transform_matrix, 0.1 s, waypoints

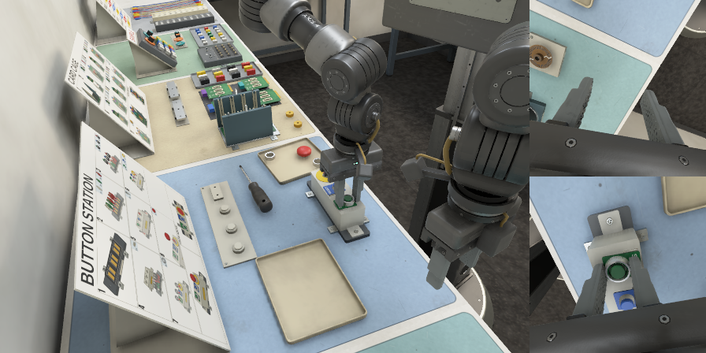R 414 24 75, 0 0 -100, 95 -30 0, 27. L 486 293 171, 0 0 -100, -100 10 0, 56. Base. Camera 862 434 617, -41 -67 -62, -82 57 -8
right matrix: 0.299 0.954 0.000 0.414 0.954 -0.299 0.003 0.024 0.003 0.000 -1.000 0.075; gripper: 0.027
left matrix: -0.096 -0.995 -0.002 0.486 -0.995 0.096 -0.002 0.293 0.002 0.002 -1.000 0.171; gripper: 0.056
base: 0.000 0.000 0.000

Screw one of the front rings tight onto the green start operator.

right matrix: 0.872 0.490 -0.004 0.414 0.490 -0.872 -0.003 0.024 -0.005 0.001 -1.000 0.075; gripper: 0.018
left matrix: -0.104 -0.995 -0.002 0.486 -0.995 0.104 -0.002 0.292 0.002 0.002 -1.000 0.171
